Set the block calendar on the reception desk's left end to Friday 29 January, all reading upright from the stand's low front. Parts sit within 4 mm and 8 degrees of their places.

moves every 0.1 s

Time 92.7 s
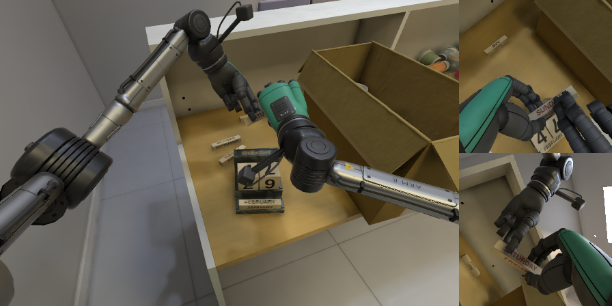C543 R519566357521553582457430557015t515530624i523560625m506559625r490540566l479539560e596557261 L510572360540568439472446421013t516468624i523440625m507441625r490457556l478458551e435556306 E516531

Rt502520493i499491496m499490495r500500497 Lt500490497i500504499m499506497
Ri499491497r500500497l501501497 Lt501500500i500499500m500501500
Rt502519494r500500497 Lt500501500m500499500
Rr500500497l500500498 Lt500501500i500498500m500498500
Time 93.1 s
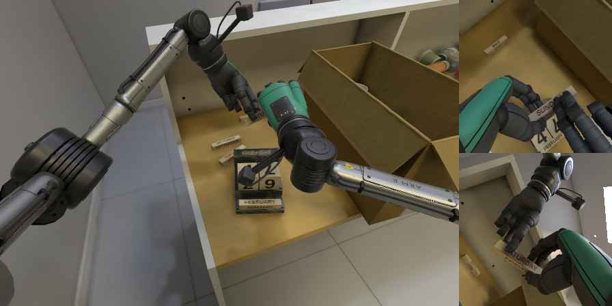C543 R519566357521553582457430557013t515531624i524559625m506559625r490540561l479540555e596557261 L510572360540568439472446421016t516470624i524438625m507439625r490457556l478458551e435556306 E516531

Rr500500497l500500498 Lt500501500i500498500m500498500
Lt500502500i500497500m500497500
Rr500501497l500501498 Lt499508500i500492500m500490500r500501504l501502502
Lt499511500i500489500m500487500l500501503
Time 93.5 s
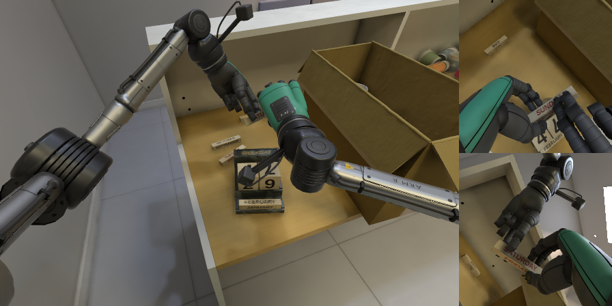C543 R519566357521553582457430557013t515531624i524559625m506559625r490540558l479540553e596557261 L510572360540568439472446421028t515475624i524432625m506432625r490458558l478459552e435556306 E516531

Li500491500r500502507l501502506
Ri498491497r499501499l500501498 Li500495500r500500504
Lr500499503l500500503
Lr500500502l500500502
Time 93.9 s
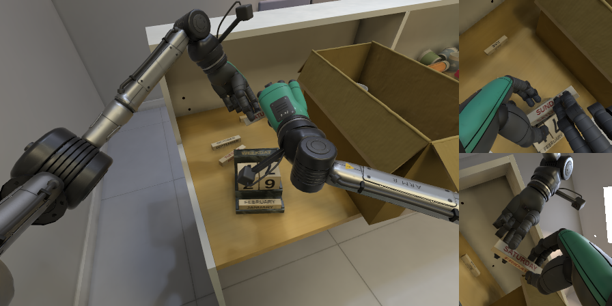C543 R519566357521553582457430557013t515531624i523559625m506559625r490541557l478542551e596557261 L510572360540568439472446421041t515482624i524425625m506425625r490458563l478461557e435556306 E516531

Rr500501499
hold
L500499501r500501501l501500501
L499497502
L497493504r500501501
L494488508
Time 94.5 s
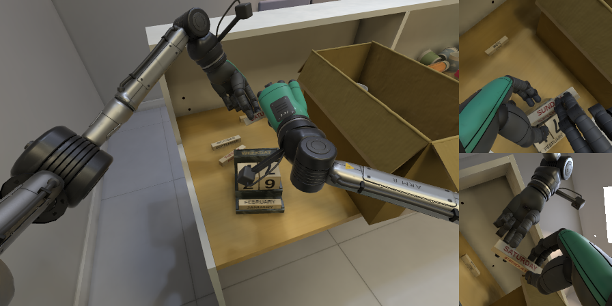C543 R519566357521553582457430557013t515531624i523559625m506559625r490542556l478542551e596557261 L510571361540568439472446421042t515482624i524425625m506425625r490460565l479461559e436555306 E516531

R500500500499500501500 L489483513r500500501
R499502499497501503500 L483480516
R499505499493502505500 L475484512
R498508499489503507500e496496505 L467495504e479497498
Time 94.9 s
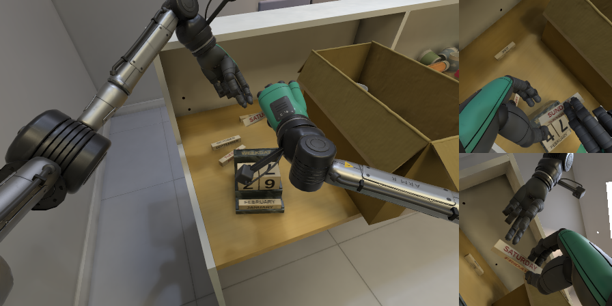C543 R519567357520558579460431560013t515531624i523559625m506559625r490542556l478542551e595557262 L503564366540568439472446421042t515482624i524425625m506425625r490460566l479461560e436549308 E516531

R498509499486505509500 L459507495
R497511498484505510500 L455515489
R497511498483505511500 L453518486
R498512498483506511500t501519494m500491496r500501500 L454519485
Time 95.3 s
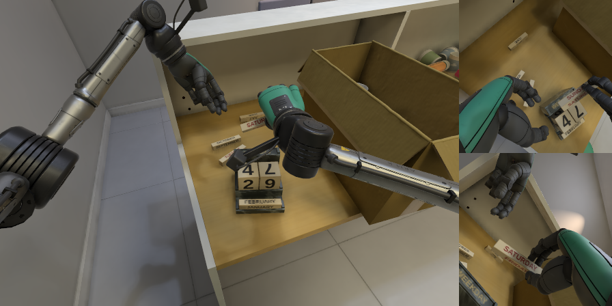C543 R518572356516575564473441576013t515531624i523559625m506559625r490542556l478542551e593556264 L486569363540569439472446421042t515482624i524425625m506425625r490460566l479461560e422555303 E516531

R498512499483506511500 L454519485
R498513499483506511500 L454519485
R499513499484505511500e493498505 L454519486
R498513498484505510500 L456518486
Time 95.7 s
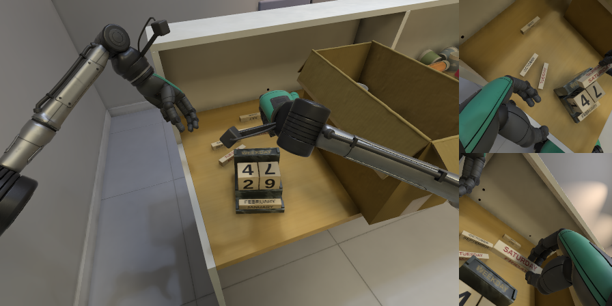C543 R517577355509588546486455588013t515531624i523559625m506559625r490543556l478542551e589557266 L470576358540569439472446421042t515482624i524425625m506425625r490460566l479461560e407559294 E516531

R499515499486504509500 L463515488
R499519499490503507500 L474511491
R500519499494502504500 L485506495
R501515500
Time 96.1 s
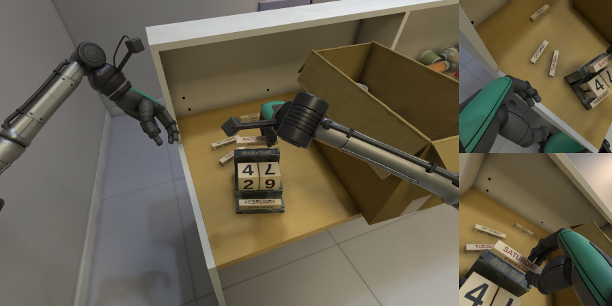C543 R516585354501595530494470595013t515531624i523559625m506559625r490543556l478542551e588559267 L457582354540568439472446421042t515482624i524425625m506425625r490460566l479461560e399560288 E516531

R500509500
L500500500
R500501500
hold
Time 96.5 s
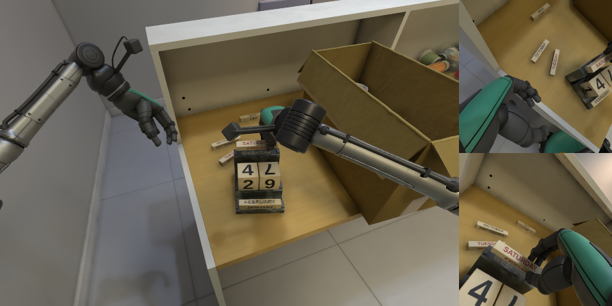C543 R516588354500596529495472596013t515531624i523559625m506559625r490543556l478542551e587560266 L456582354540568439472446421042t515482624i524425625m506425625r490460566l479461560e399560288 E516531

hold
R501501499500500502500
R502502499499501505500
R503503499499501507500
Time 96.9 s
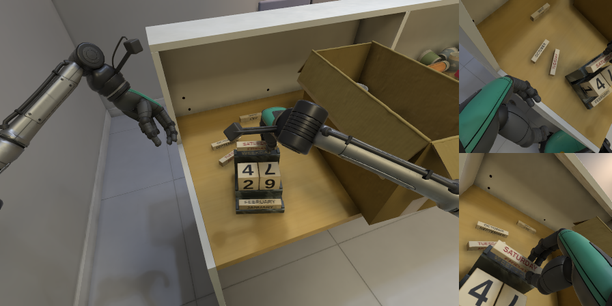C543 R516589354498596528496472596013t515531624i523559625m506559625r490543556l478542551e588561265 L456582354540568439472446421042t515482624i524425625m506425625r490460566l479461560e399560288 E516531

R502503500499500507500
R501504500
R500505500
R501504499
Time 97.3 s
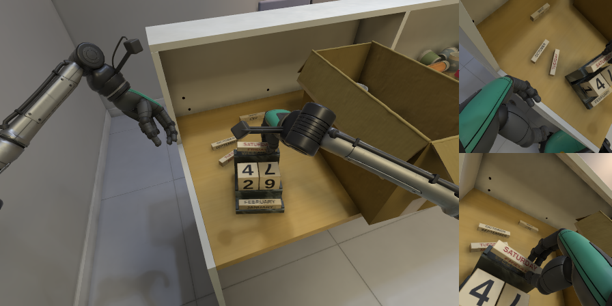C543 R516590354492596527498473596013t515531624i523559625m506559625r490543556l478542551e589562264 L456582354540568439472446421042t515482624i524425625m506425625r490460566l479461560e399560288 E516531

R502502499500500499500
R501501499500500496500
R499502500500501494500
R498503500500501494500
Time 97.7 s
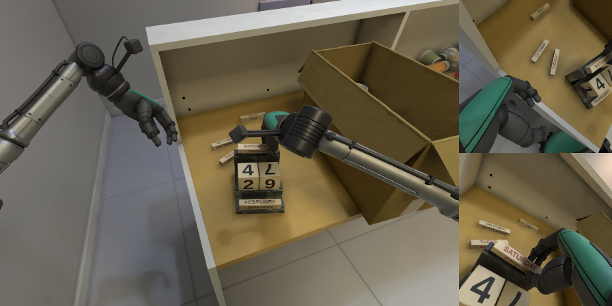C543 R517591353495596527497473596013t515531624i523559625m506559625r490543556l478542551e588562265 L456582354540568439472446421042t515482624i524425625m506425625r490460566l479461560e399560288 E516531

R499502500
R499501499
hold
R500500500496500499500
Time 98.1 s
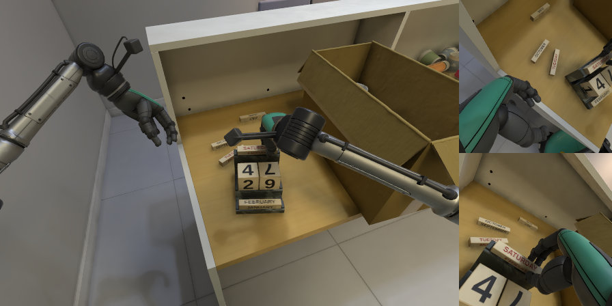C543 R516592353499596527497473596013t515531624i523559625m506559625r490543556l478542551e587562265 L456582354540568439472446421042t515482624i524425625m506425625r490460566l479461560e399560288 E516531

R500500502492500499500e495491507
R500501503490500500500
R500501503491500501500
R500500502494500500500
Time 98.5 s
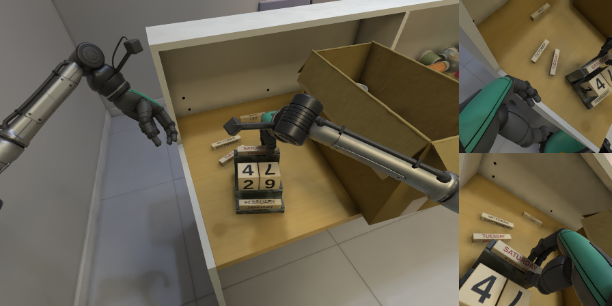C543 R516593354500599516496484599013t515531624i523559625m506559625r490543556l478542551e585559268 L456582354540568439472446421042t515482624i524425625m506425625r490460566l479461560e399560288 E516531

hold
hold
Rt501514496i499493498m499493497
Rt500505499i500498499m500497499
Rt500499500i500501500m500501500
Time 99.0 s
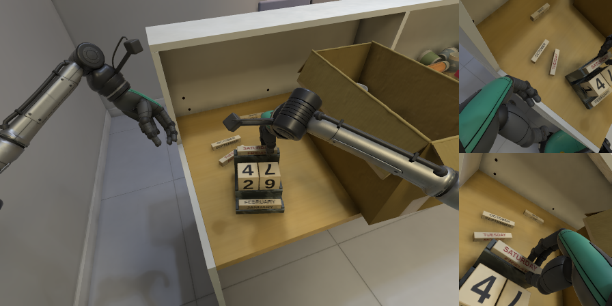C543 R516593354500599514496486599014t515530624i523560625m506559625r490543556l478542551e584559269 L456582354540568439472446421042t515482624i524425625m506425625r490460566l479461560e399560288 E516531

Rt500499500i500501500m500501500
Rt500498500i500502500m500502500
Rt500498500i500502500m500502500
R500499499t500495500i500506500m500507500r500499501l500499501
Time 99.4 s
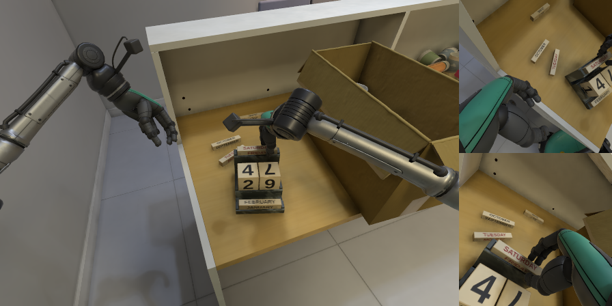C543 R516593354500599514496486599019t514528624i523562625m506562625r490543556l478542551e584559268 L456582354540568439472446421042t515482624i524425625m506425625r490460566l479461560e399560288 E516531

Rt500490500i500511500m500512500r500498504
Rt500486500i500516500m500516500l501498505
Rt501484500i500518500m500517500r500499507l501499504
Rt501483500i500518500m500518500
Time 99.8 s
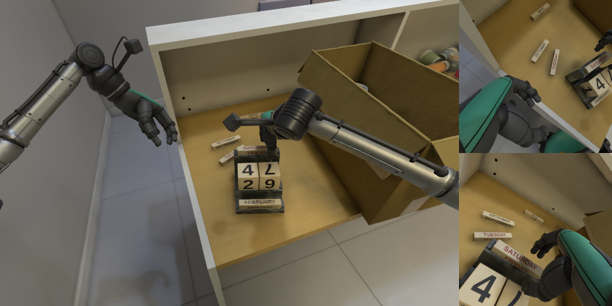C543 R516593354500599514496486599049t515514625i524579625m506579625r490541561l479540555e584559268 L456582354540568439472446421042t515482624i524425625m506425625r490460566l479461560e399560288 E516531

Rt500487500i500513500m500513500r500500504l500500502
Rr500500502
Rr500500502l500500502
Rl500500502
hold
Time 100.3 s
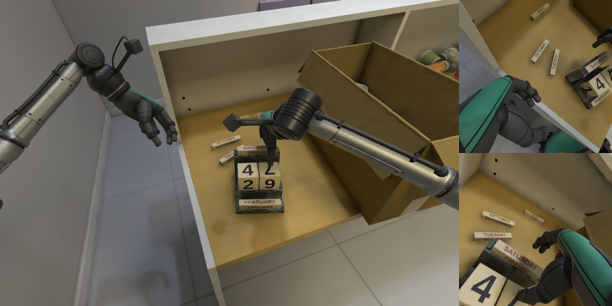C543 R516593354500599514496486599075t515501625i524592625m506591625r490541566l478540558e584559268 L456582354540568439472446421042t515482624i524425625m506425625r490460566l479461560e399560288 E516531

Rl500500501
R500498500l501500501
R500495500
R500488499
R500481497
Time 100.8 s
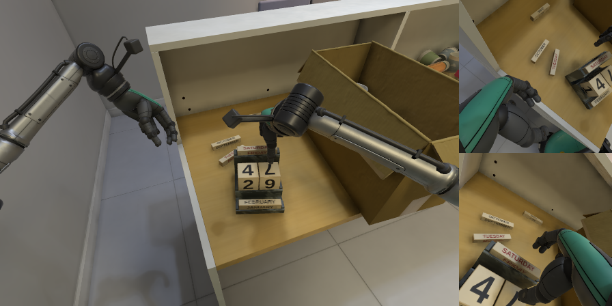C543 R516590354500599514496486599075t515501625i524592625m506592625r490541566l479539559e584558269 L456582354540568439472446421042t515482624i524425625m506425625r490460566l479461560e399560288 E516531

R500473493
R501467487
R504465478e514486497
R507466469
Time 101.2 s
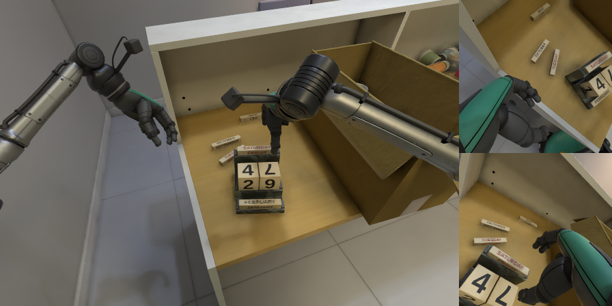C543 R517579349500599514496486599075t515501625i524592625m506592625r490541566l479539559e587554269 L456582354540568439472446421042t515482624i524425625m506425625r490460566l479461560e399560288 E516531

R510468463
R510469460
R510471459
R509473462
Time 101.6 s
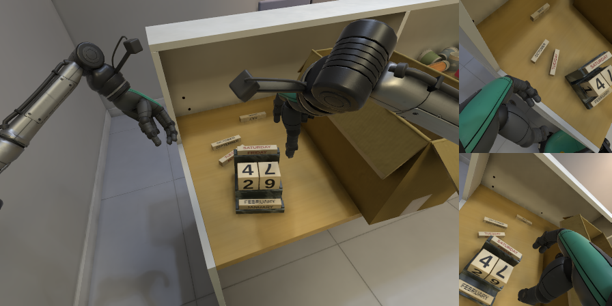C543 R522565332500599515496485599075t515501625i524592625m506592625r490541566l479539559e595550265 L456582354540568439472446421042t515482624i524425625m506425625r490460566l479461560e399560288 E516531

R507479470
R504486480
R502493490
hold
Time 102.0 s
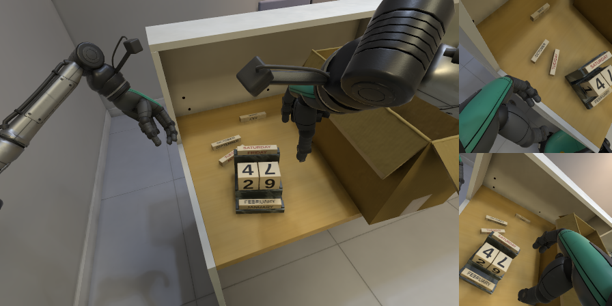C543 R523560325500599514496486599075t515501625i524592625m506592625r490541566l479539559e598548263 L456582354540568439472446421042t515482624i524425625m506425625r490460566l479461560e399560288 E516531

hold
hold
hold
hold
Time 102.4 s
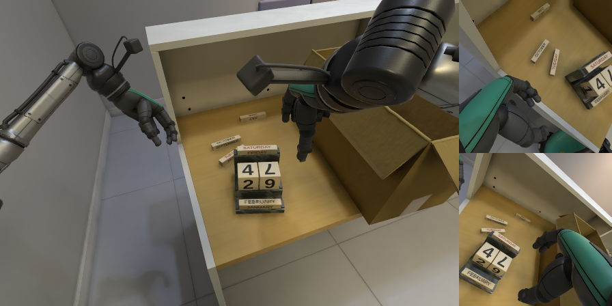C543 R523560325500599514496486599075t515501625i524592625m506592625r490541566l479539559e598548263 L456582354540568439472446421042t515482624i524425625m506425625r490460566l479461560e399560288 E516531

hold
hold
hold
hold
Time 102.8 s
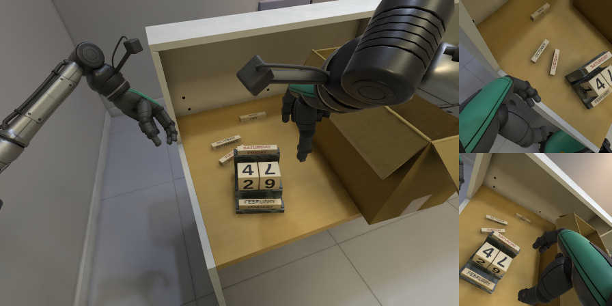C543 R523560325500599514496486599075t515501625i524592625m506592625r490541566l479539559e598548263 L456582354540568439472446421042t515482624i524425625m506425625r490460566l479461560e399560288 E516531

done
